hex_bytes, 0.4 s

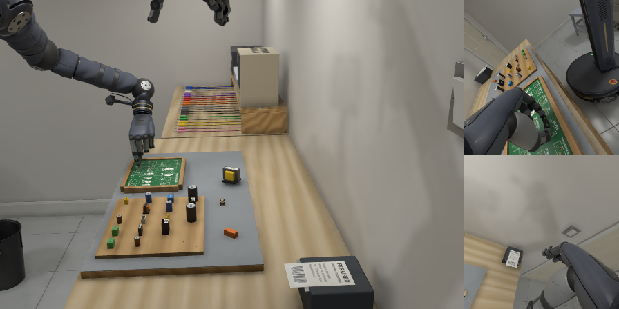R -71 57 814, 0 100 0, 96 0 -27, 96, tips 15 -12 123, 21 106 124, 4 106 125, -13 107 122, -28 104 102. L -297 526 1439, 0 100 -1, -5 1 100, 13, tips 15 -28 124, 15 -67 125, 7 -44 65, -10 -42 57, -22 -42 52. Camera 585, -1 34 94, 100 2 0

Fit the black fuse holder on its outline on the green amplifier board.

80080080080080080000080080080080080080080080080080080080080080080080184582C7F680C7FCFFF800800800800800800800800800800800800800800800
